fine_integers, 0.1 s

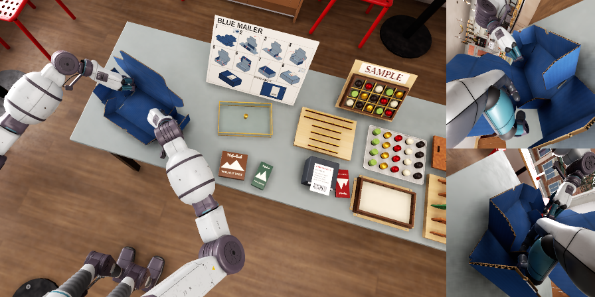R 767 -77 836, 50 -16 -85, 28 96 -1, 0, tips 23 47 133, 28 65 136, 9 56 78. L 864 144 880, 56 -14 -82, 19 98 -3, 15, tips 24 -33 133, 26 -83 136, 9 -55 93. Base. Camera 377 -411 1936, 29 6 -96, 29 -96 2
76675,-7722,83562,3678,25634,-1145,0,2309,4669,13317,2771,6485,13587,891,5573,7809,86362,14417,88036,2290,25209,-1183,1540,2418,-3315,13307,2591,-8321,13555,874,-5469,9260,0,0,0

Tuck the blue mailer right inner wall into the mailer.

76692,-7878,83281,3698,25668,-1238,0,2437,6065,12685,3137,4957,12543,893,5576,7800,86181,14368,85241,2001,25183,-1205,1547,2378,-3354,13316,2592,-8315,13560,873,-5455,9245,4,-8,-6
